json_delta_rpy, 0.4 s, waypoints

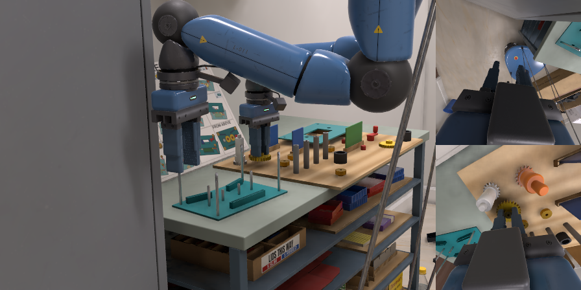R 512 -253 46, 0 0 -100, -30 -95 0, 17. L 371 289 173, 0 0 -100, 0 -100 0, 39. Base. Camera -204 1116 451, 51 -83 -24, -86 -51 -4

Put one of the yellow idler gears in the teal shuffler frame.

{"right": {"position": {"x": -8.0, "y": 47.6, "z": 69.4}, "rotation": {"roll": 0.0, "pitch": 0.1, "yaw": 0.6}, "grip": 0.00}, "left": {"position": {"x": -0.7, "y": 0.0, "z": 0.5}, "rotation": {"roll": 0.0, "pitch": -0.1, "yaw": 0.0}}, "base": {"forward": 0.3, "left": 0.1, "turn_left": 0.0}}
